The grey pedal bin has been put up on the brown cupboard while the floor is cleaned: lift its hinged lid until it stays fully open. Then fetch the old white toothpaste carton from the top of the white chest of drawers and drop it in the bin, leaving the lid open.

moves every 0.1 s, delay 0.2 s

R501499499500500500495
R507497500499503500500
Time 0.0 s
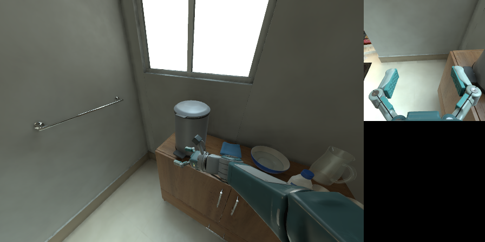C531 R498595339421528555556494583070 E500531

R517494501498507500487
R528491502497511499500
R536489504495515498489
R540488504494517498500
R541487504494517499489
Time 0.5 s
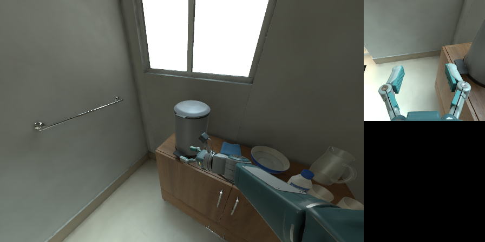C531 R509592340431532565568497573050 E500531

R541487504495517499500
R540487504495517498489
R540488504494517498500
R541488504494518498489
R541488504494518498500
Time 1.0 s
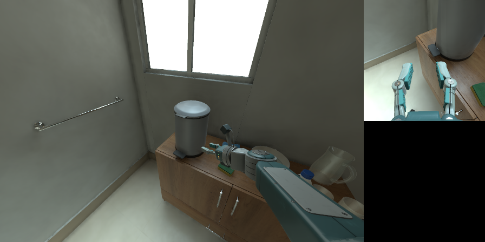C531 R531586342455541580588501548031 E500531

R541487504495517498489
R541487504495517498500
R541488504494518498492
R541488503494518498500
R541488503495517498493
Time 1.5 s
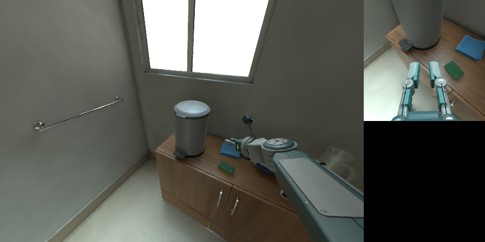C531 R553580344484550585599502517007 E500531

R538489503495516498500
R531491503496513499500
R520493502497509499500
hold
R502499500
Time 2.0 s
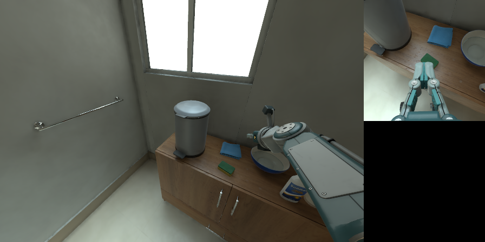C531 R570575346507557582600500492000 E500531

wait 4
R501498499
hold
hold
hold
B501502499
B502507497
B504513494
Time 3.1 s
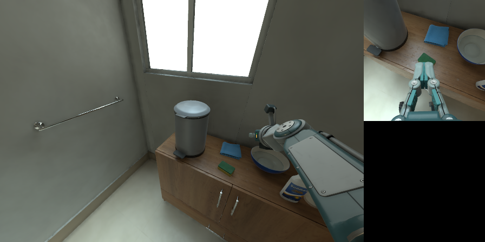C531 R571575346508557581600500491000 E500531

B506521490
B509528487
B511534484
B513538481
B514543478
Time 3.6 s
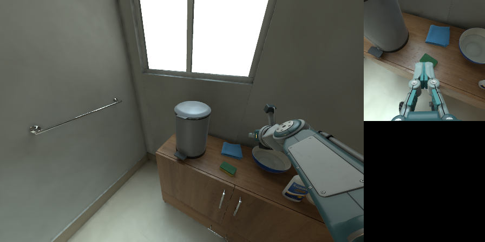C531 R570575346507557582600500491000 E500531

B516548476
B518553473
B520557471
B520560470
B521563469
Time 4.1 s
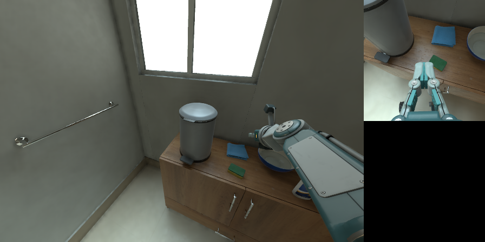C531 R570575346507557582600500491000 E500531

B522565468
B523566467
B523567467
B523567467
B523567467
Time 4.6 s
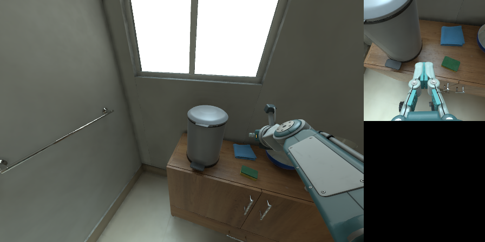C531 R571575346507557581600500491000 E500531

B523565467
B522563468
B521561470
B520558471
B518554473
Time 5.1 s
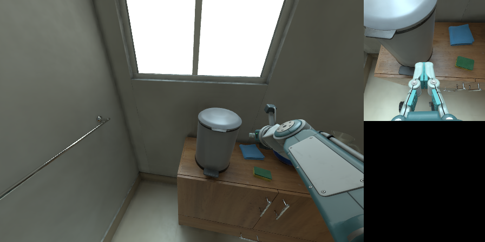C531 R571575346508557581600500491000 E500531

B516549476
B515544478
B513539480
B511534483
B509529486
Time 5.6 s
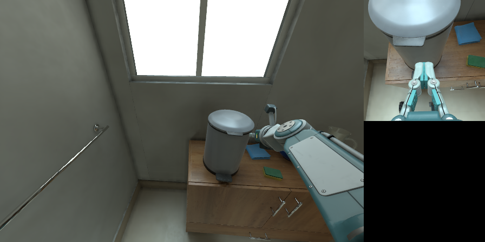C531 R571574346508557581600500491000 E500531

B507522489
B505515492
B503508496
hold
hold
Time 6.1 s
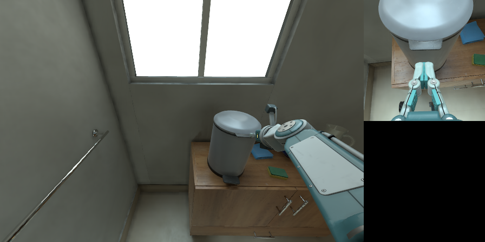C531 R572574346508557581600500491000 E500531

hold
hold
hold
R500508503499500500500
R501518507
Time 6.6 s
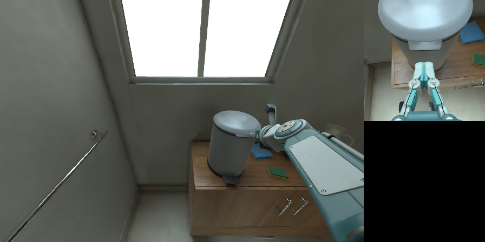C531 R571575346508557581600500491000 E500531

R502527510498501500500
R502530512497501500500
R502529514497501501500
R502523514497501501500
R502515514
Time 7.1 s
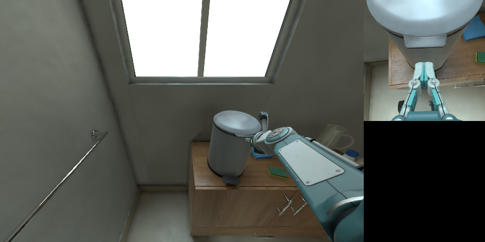C531 R571587351508561579599500490000 E500531

R503508514498500500500
R502502512
R501498509499500500500
R501492505499500500500
R501487502
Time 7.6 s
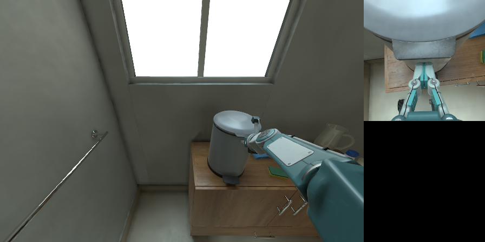C531 R572594359508564577599500489000 E500531

R501482502
R501480503501500500500
R501476507503500500500
R502473511503500500500
R502468513504500499500
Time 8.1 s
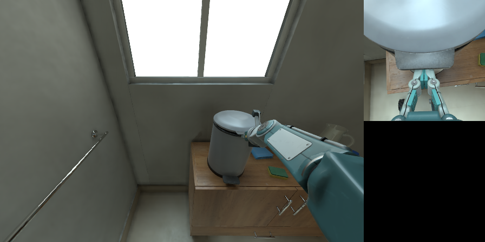C531 R573586361508564577599500489000 E500531

R502465514506500499500
R502462516506500500500
R503460518506500500500
R503460521507500499500
R503461524508500499500
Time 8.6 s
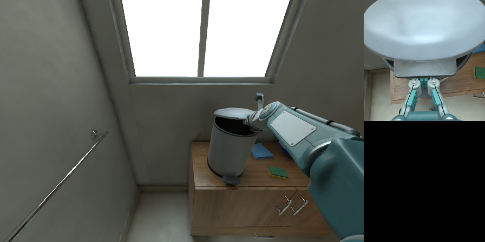C531 R573568369509556582599500489000 E500531

R503463527508500500500
R504464530507500499500
R504468533507500499500
R504472535508500499500
R504475537508500499500
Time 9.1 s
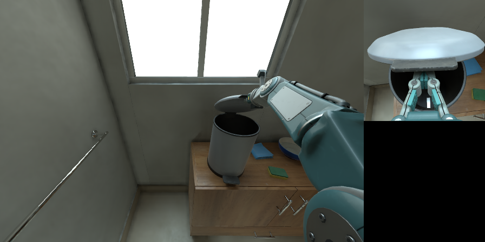C531 R575548384510545589599500489000 E500531

R504478537507500500500
R504483536507500500500
R504486534506500499500
R504489531506500499500
R504491529506500499500
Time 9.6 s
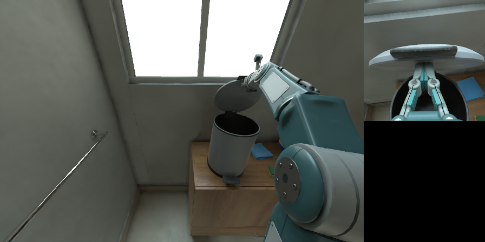C531 R577536404510533594599500489000 E500531

R503494526505500500500
R503495522504500500500
R502496519503500500500
R502497516502500500500
R502498514
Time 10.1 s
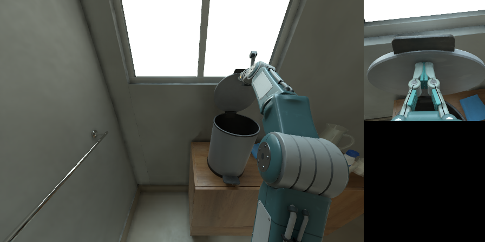C531 R579533419510526596599500489000 E500531

R502498512
R501499509501500500500
R501499506
R501498503
hold
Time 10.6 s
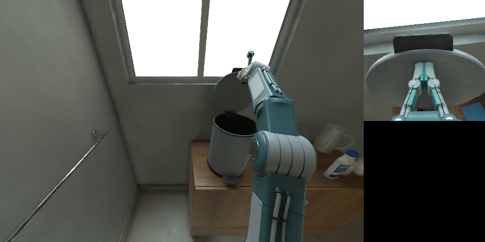C531 R580533426510524596599500489000 E500531

hold
R499501487498499500497
R497505473496499500504
R496506460494498500500
R496510453491497500511
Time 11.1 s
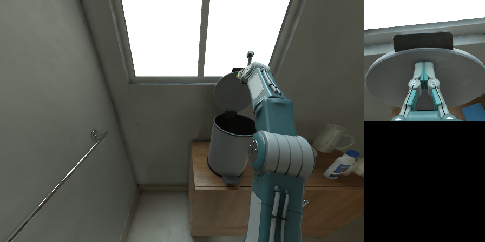C531 R579534423509526596600500490000 E500531

R495510450491497500500
R494511450491497500507
R495513451490497500500
R495515452489497500510
R493517453489497500500
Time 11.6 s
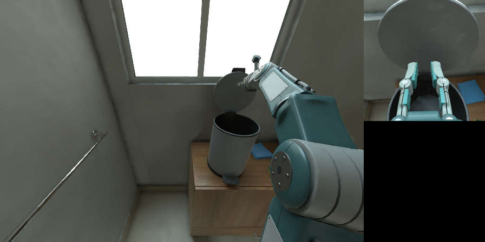C531 R576540398505540591600499495023 E500531

R493519454489497500513
R493521454489497500500
R493522455489497500514
R492524456488497500500
R492526457488496500515
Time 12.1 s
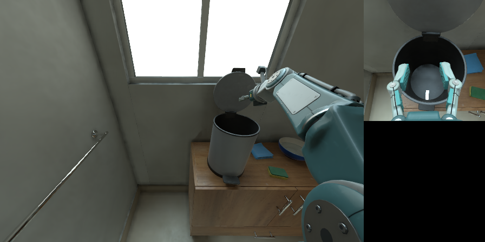C531 R572552373500557582600498501044 E500531

R492526457488496501500
R492525458488496501512
R493522465490497500500
R495517473492498500500
R498508485495499500500
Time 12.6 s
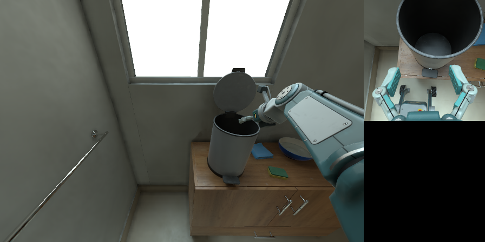C531 R568566351495573569600500508070 E500531

R500501494
hold
hold
hold
hold
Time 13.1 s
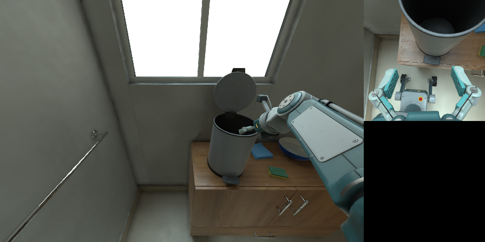C531 R566570345494576564600500509070 E500531

R501499500
hold
hold
R501498499
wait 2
E495500
E482499
E461498
E437497
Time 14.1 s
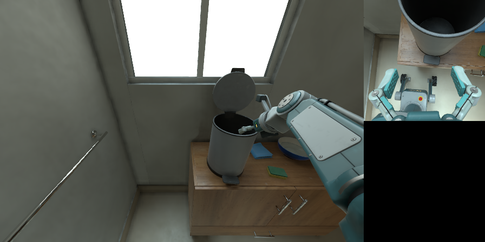C531 R564570347493576564599500511070 E499531

R501499500 E412496
E389495
E368494
E351493
E338493
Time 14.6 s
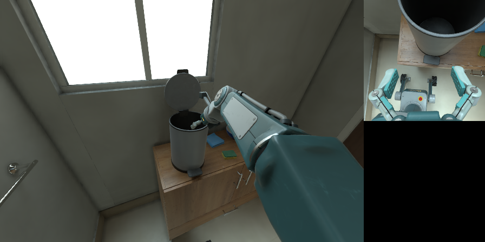C530 R499570364463576553582500557070 E471529

E329492
E323492
E323492
E327492
E334493
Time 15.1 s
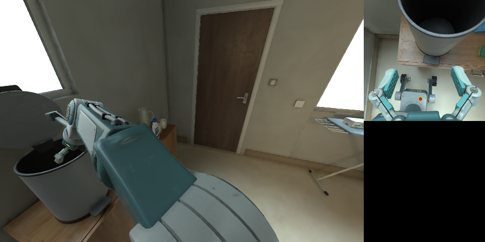C527 R388571308436576502503500600070 E417527

E346493
E362494
E382495
E404496
E429497
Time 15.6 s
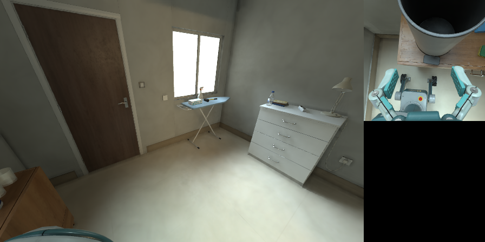C525 R363572200455576454428500570070 E370525

E455498
hold
hold
hold
hold
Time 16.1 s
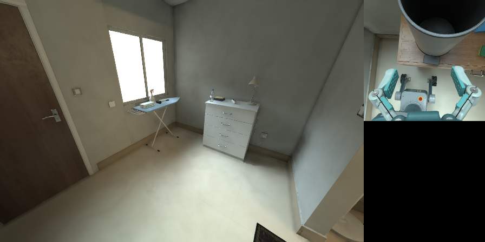C525 R374572166468576444413500549070 E355524

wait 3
E506500
E522501
E545502
E571503
E597504
E620505
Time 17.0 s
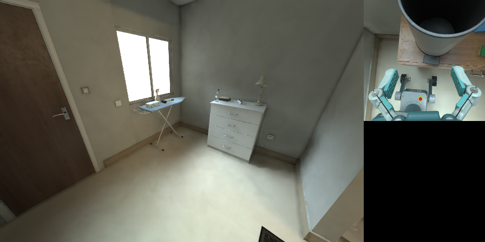C525 R369572181462576448419500559070 E362524

E640507
E655507
E667508
E673508
E674508
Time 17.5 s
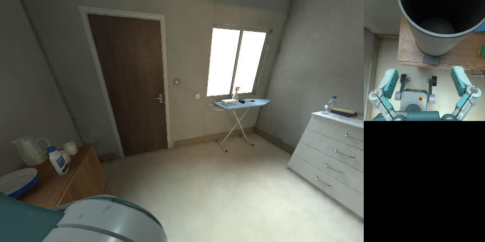C527 R371572277437576485477500597070 E402526

E669508
E660507
E646507
E627506
E604505
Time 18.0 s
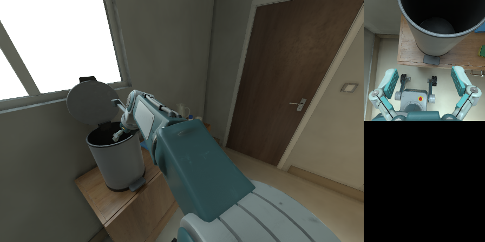C529 R463570359451576542564500576070 E456529

E579503
E551502
hold
hold
hold
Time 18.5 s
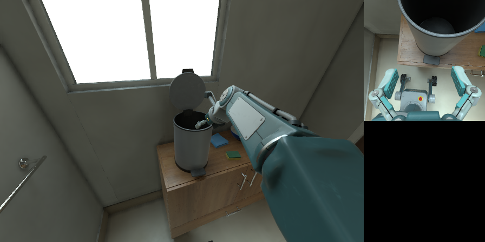C530 R530570360476576560593500537070 E484530

hold
hold
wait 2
B499498499
B497496495
B494492490
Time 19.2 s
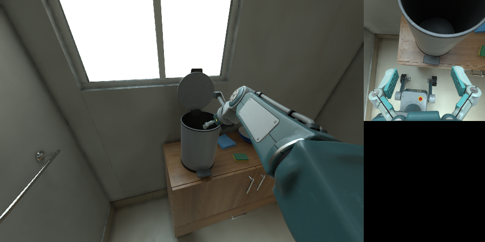C530 R533570359477576560594500535070 E485530

B491487485
B488482481
B485479476
B482475470
B479472465
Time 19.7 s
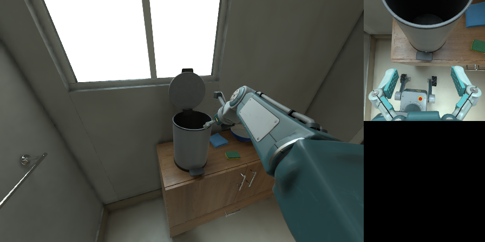C530 R533570360478576560594500535070 E485530

B476468462
B473465457
B470462453
B468459450
B466456446
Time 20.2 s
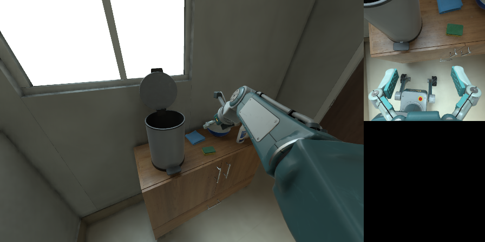C530 R533570359477576560594500535070 E485530

B464453443
B462451440
B460449437
B458447435
B457446433
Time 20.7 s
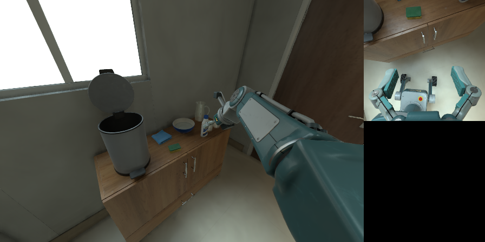C530 R533570359477576560594500535070 E485530

B456445432
B455444431
B455443430
B454443429
B454443429
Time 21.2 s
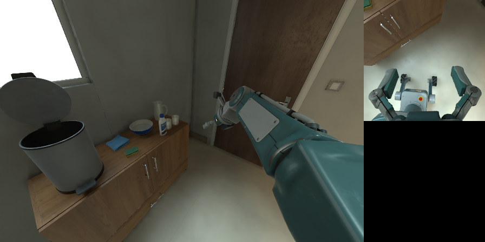C530 R533570359477576560594500535070 E485530

B454443429
B456444430
B456444431
B457445433
B458447435
